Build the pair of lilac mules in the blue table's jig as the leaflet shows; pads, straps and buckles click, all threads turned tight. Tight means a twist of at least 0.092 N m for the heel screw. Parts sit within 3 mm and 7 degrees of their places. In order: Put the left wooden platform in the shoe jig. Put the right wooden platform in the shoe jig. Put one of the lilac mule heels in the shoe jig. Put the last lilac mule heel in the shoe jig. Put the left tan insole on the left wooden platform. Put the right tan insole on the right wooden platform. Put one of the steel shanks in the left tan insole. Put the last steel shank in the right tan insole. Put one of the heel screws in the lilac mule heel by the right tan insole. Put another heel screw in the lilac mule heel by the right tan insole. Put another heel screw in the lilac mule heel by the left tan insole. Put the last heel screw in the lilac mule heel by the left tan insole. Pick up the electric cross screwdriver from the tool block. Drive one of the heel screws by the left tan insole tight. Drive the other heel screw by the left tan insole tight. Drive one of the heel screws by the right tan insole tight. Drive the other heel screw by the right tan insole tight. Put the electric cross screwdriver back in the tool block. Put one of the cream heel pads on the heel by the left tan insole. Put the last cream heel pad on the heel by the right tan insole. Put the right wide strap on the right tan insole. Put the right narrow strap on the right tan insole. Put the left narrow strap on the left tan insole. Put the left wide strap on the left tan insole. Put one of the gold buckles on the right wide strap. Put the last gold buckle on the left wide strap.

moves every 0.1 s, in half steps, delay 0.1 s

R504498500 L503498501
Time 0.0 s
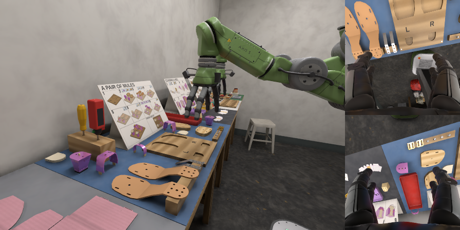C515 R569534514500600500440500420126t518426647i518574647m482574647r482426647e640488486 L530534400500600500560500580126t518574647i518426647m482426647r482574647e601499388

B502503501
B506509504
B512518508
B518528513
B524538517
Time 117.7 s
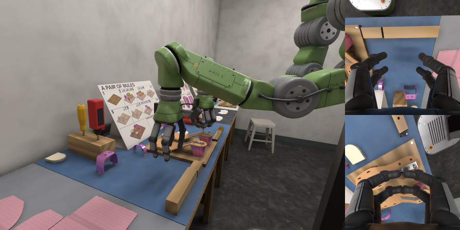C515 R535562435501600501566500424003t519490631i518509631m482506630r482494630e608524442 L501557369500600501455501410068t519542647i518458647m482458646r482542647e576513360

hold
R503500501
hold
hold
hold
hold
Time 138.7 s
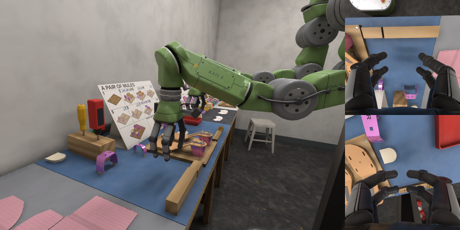C515 R534555480500600499559500581016t519484631i518516631m482516630r482484630e606509459 L501557369500600501455501410068t519542647i518458647m482458646r482542647e575514360

R504494531500482500500
hold
R502498499 L502498499
hold
hold
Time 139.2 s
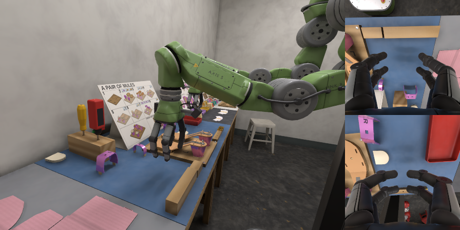C515 R534554488501600499545501589016t519484631i518516631m482516630r482484630e605506462 L501557369500600501455501410068t519542647i518458647m482458646r482542647e576514360

hold
hold
R501500497
hold
R502498499
hold
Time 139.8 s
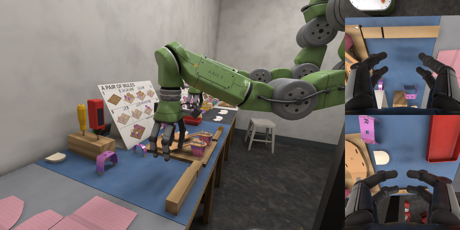C515 R534554488501600499546501589016t519484631i518516631m482516630r482484630e605506462 L501557369500600501455501410068t519542647i518458647m482458646r482542647e575514360

hold
B500503500
B500512500
B500525500
B500538500
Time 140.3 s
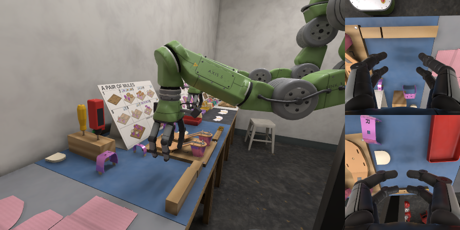C515 R533554487500600499546501589016t519484631i518516631m482516630r482484630e604506461 L500556368500600500455500410068t519542647i518458647m482458646r482542647e575514358

B500548500
B500555500
B500557501
B500555501
B500549500
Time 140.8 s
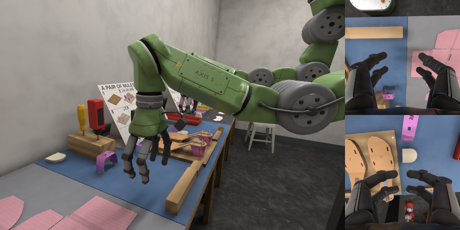C515 R521553461501600499545500589016t519484631i518516631m482516630r482484630e594506438 L489557342500600501456501410068t519542647i518458647m482458646r482542647e565514336

B500541500
B500529500
B500515500
hold
hold
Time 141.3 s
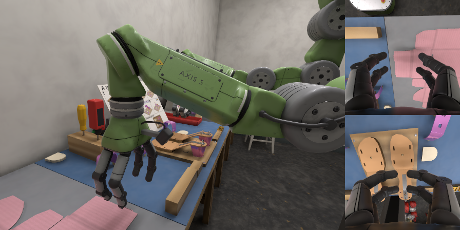C515 R515553446501600500545500589016t519484631i518516631m482516630r482484630e586506422 L482557327500600501456501410068t519542647i518458647m482458646r482542647e557514319

hold
hold
hold
hold
hold
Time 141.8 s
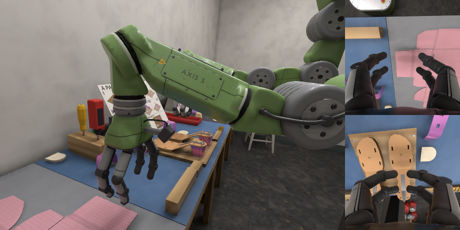C515 R515554448500600499545501589016t519484631i518516631m482516630r482484630e586506422 L483557329500600501456501410068t519542647i518458647m482458646r482542647e557514319

hold
hold
R521506501495522503500t500498499i500503499m500503500r500497500
R537512498487544506500t500492500i500508499m500509500r500491500
R550516499481560507500t500491500i500510500m500510500r500490500
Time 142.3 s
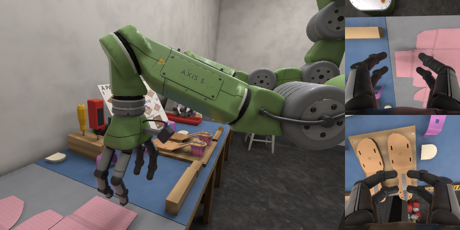C515 R518554447499600497554503584019t519483630i518517631m482517630r482483630e587507422 L483557329500600501456501410068t519542647i518458647m482458646r482542647e557514319

R557518500478566506500
R560522501478568504500i500504500
R559522503476568500500
R556522502472568497500
R556526502471568496500
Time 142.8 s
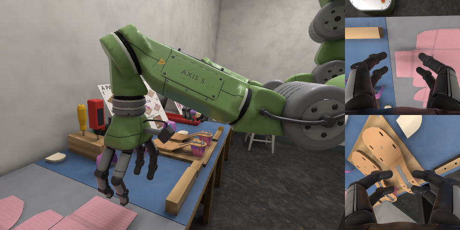C515 R531559447488597481591518537036t519474631i518526631m482526630r482474630e602518421 L483557329500600501456501410068t519542647i518458647m482458646r482542647e557514319

R555528501471566494500
R555528501470566492500
R554530501468564488500
R554534501467562487500
R547540500469558486500
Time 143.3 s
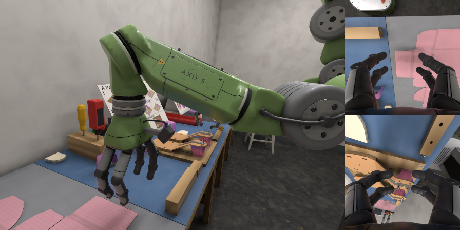C515 R545567447478591465596513475036t519474631i518526630m482526630r482474630e614526419 L483557329500600501456501410068t519542647i518458647m482458646r482542647e557514319

R542544500473550488500
R530542499483530492500
R520538500
R509522500
R503508501
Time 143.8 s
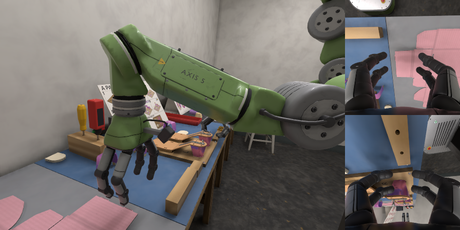C515 R553577447473586457585500447036t519474631i518526630m482526630r482474630e620531416 L483557329500600501456501410068t519542647i518458647m482458646r482542647e557514319

hold
hold
hold
R502504499500510500500
R500510500500518500500
R500514500500514500500
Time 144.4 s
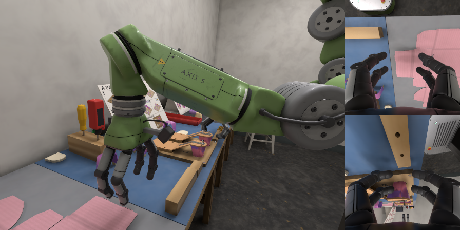C515 R552578447473587458584500445036t519474631i518526630m482526630r482474630e620532416 L483557329500600501456501410068t519542647i518458647m482458646r482542647e557514319

R502514499
R502514499
R502514499
R502512499
R502508499
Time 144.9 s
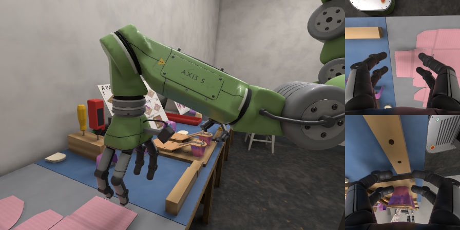C515 R552582447470587460580500440036t519474631i518526630m482526630r482474630e622534415 L483557329500600501456501410068t519542647i518458647m482458646r482542647e557514319

R502506499
R502506499
hold
R502504499
Rt499499500
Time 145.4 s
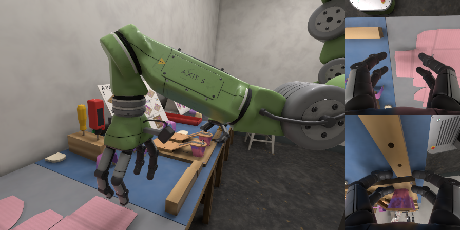C515 R552583447470587460580500440036t519474630i518526630m482526630r482474630e622534414 L483557328500600501456501410068t519542647i518458647m482458646r482542647e557514319

Ri500500501
Rt499499501
hold
R502504499500502500500t500503500i500498501m500498500r500503500
R502502499498506501500t501505500i500496501m500495500r500505500
R503500501499510503500
R503500501499512503500i500496500m500495500r500505500
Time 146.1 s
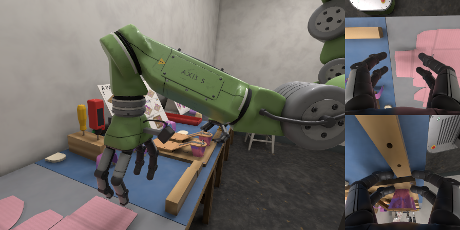C515 R552583447469587461578500438031t518477630i518525630m482523630r482477630e622534414 L483557329500600501456501410068t519542647i518458647m482458646r482542647e557514319

R503502501501510502500t500502500i500495500m500495500r500505500
R500502500500506500500t500502500
Rt500503500i500496500
Rt500503500i500497500
Rt500499500m500498499r500502499
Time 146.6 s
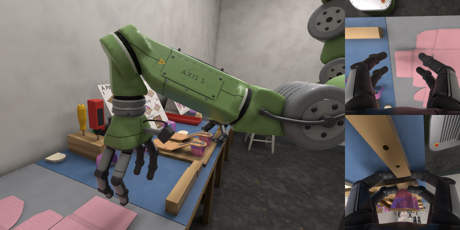C515 R552583448466587463574500433022t519481630i518519630m482518630r482483630e623535413 L483557329500600501456501410068t519542647i518458647m482458646r482542647e557514319

Rt500500499i500497500m500496499r500504499
hold
Rt500501500
Ri500497500
Rt500501501i500500501m500503501r500497501
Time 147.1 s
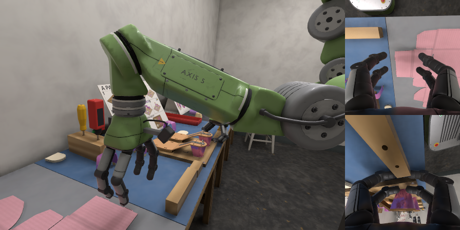C515 R552583447466587463574500433019t519482629i518517630m482514629r482486629e623535413 L483557329500600501456501410068t519542647i518458647m482458646r482542647e557514319

Rt500501501
hold
Ri500501502
R502500499t500501501
hold
R502500499t499501501
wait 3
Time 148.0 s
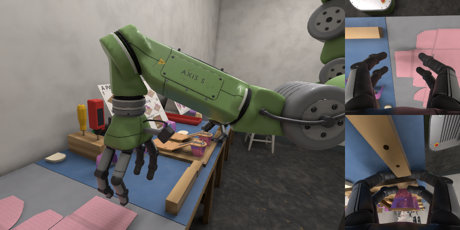C515 R552583448467587463574500433017t518484631i518517631m482517630r482483630e623535413 L483557329500600501456501410068t519542647i518458647m482458646r482542647e557514319

hold
R501502497500500500500
Rt500499500
hold
hold
R502502499500498500500t501494500i500507500m500506500r500494500
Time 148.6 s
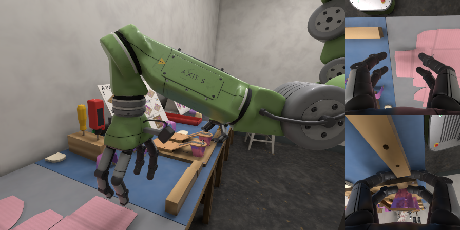C515 R552583448467587463574500433018t518483631i518517631m482517630r482483630e623535413 L483557329500600501456501410068t519542647i518458647m482458646r482542647e557514319

R501500502500496500500t501489501i500511500m500508500r500491500
Rt501488501i500512500
R499500503i500510500r500496500
R495500503t500494500i500505500
R491500504
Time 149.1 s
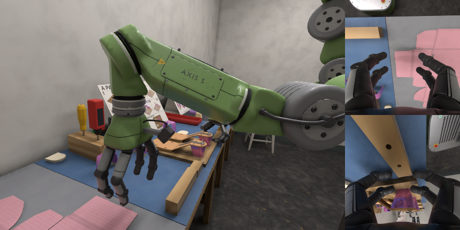C515 R552583448467587462575500434040t519473631i518529630m482524630r482475630e623534413 L483557329500600501456501410068t519542647i518458647m482458646r482542647e557514319

R489500505t500498500i500500501
R487500506t500504500i500488496m500488495r500512495
R485500505t500515495i500474487m500475486r500525486
R483500506t500520490i500468482m500473483r500527483
R484498508t500500501i500506504m500511505r500489505e486508513 Le498498501
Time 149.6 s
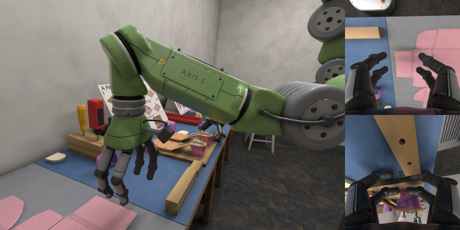C515 R548583449468587462576499434020t519479628i518516625m482508622r482491622e620534416 L483557329500600501456501410068t519542647i518458647m482458646r482542647e557514319

R484496514i500515508
R486498513i500523510
R485498509i500512504
R485500507i500503501
R483500506
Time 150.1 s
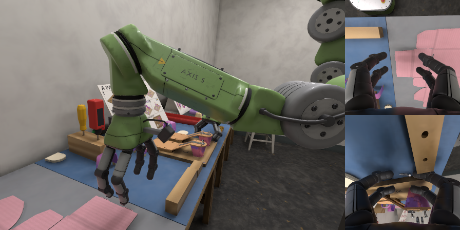C515 R543583452468587462576500434037t519476630i518529631m482524630r482476630e617535419 L483557329500600501456500410068t519542647i518458647m482458646r482542647e557514319

R485502505i500498500
R485500507i500497500
R487500506i500497500
R487500506i500497500
R491500504
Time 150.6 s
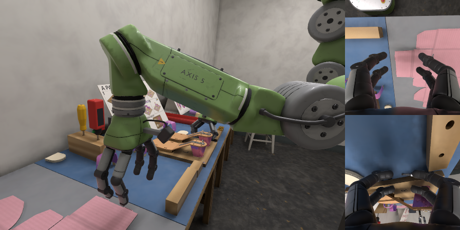C515 R539583453468587462576500435035t519475630i518526631m482525630r482475630e614534422 L483557329500600501456501410068t519542647i518458647m482458646r482542647e557514319

R495500503i500498500
R498500501
hold
hold
hold
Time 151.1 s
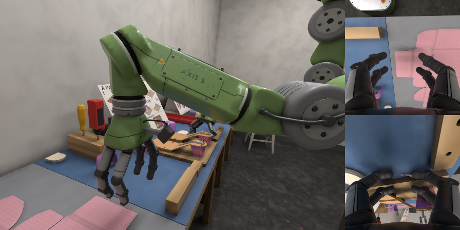C515 R538583454468587462576500434033t519475631i518525631m482525630r482475630e612535423 L483557329500600501456501410068t519542647i518458647m482458646r482542647e557514319

hold
R504496498499500503500
R505492496497500504500
R508488494499494503500
R508486489498488501500i500501500
R509486487500482500500
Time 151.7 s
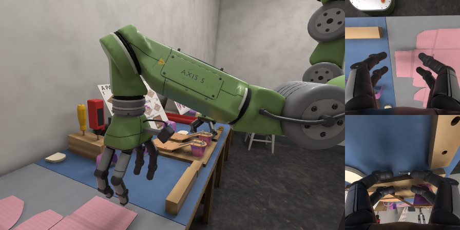C515 R539582453467586461577500436033t519475631i518524631m482525630r482475630e613536422 L483557329500600501456501410068t519542647i518458647m482458646r482542647e557514319

R510490484500478500500
R511496482500476500500
R509500482500476500500
R507504486500480500500
R507508490500484500500
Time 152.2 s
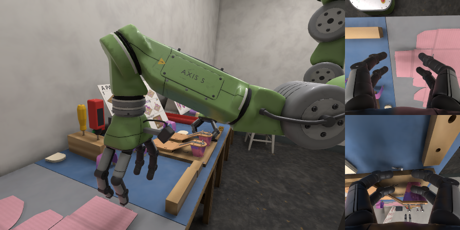C515 R541580449475586455588501452034t519475631i518525631m482525630r482475630e612534423 L483557329500600501456501410068t519542647i518458647m482458646r482542647e557514319

R506510493500490500500
R505508496
R504506498
hold
hold
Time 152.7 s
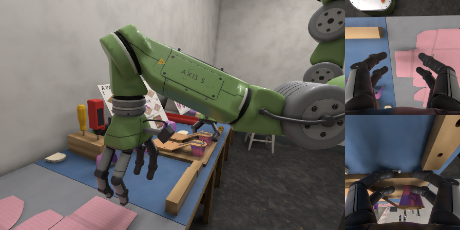C515 R542582448478586454591500458034t519476630i518525631m482525630r482475630e611534423 L483557329500600501456501410068t519542647i518458647m482458646r482542647e557514319

Rt500499500
R504500500500506500500
R505502502500512500500
R506502504500516500500
R507500506500518500500t499500501
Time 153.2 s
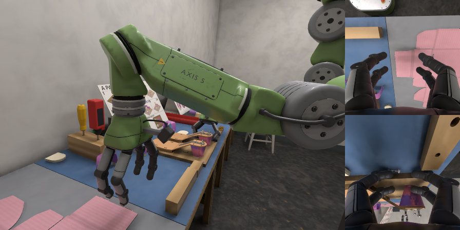C515 R542583448476586455588501453035t519475630i518525631m482525630r482475630e612535422 L483557329500600501456501410068t519542647i518458647m482458646r482542647e557514319

R506502504500516500500
R504502503500512500500
hold
R503502501
hold
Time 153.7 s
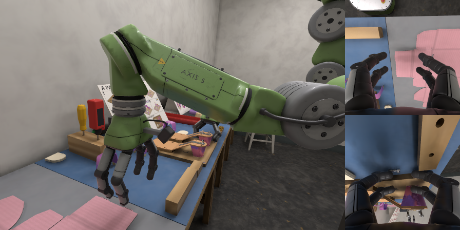C515 R543583449471586458583501444034t518475631i518525631m482525630r482475630e615536420 L483557329500600501456501410068t519542647i518458647m482458646r482542647e557514319

Rt500500501
R503500501497502499500
R504500503497506499500
R502502504497508499500
R503502505497510499500t501500500
R503502505497510499500
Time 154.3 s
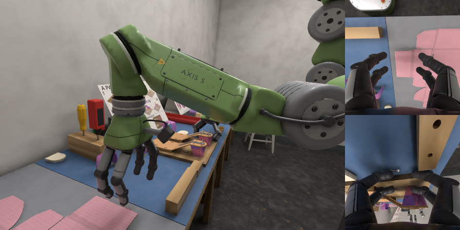C515 R543582449470586458581500442034t518475631i518525631m482525630r482475630e615536420 L483557329500600501456501410068t519542647i518458647m482458646r482542647e557514319

R503502505500510500500
R503502505500508500500
R504500503
R503498501
R502494499500498500500
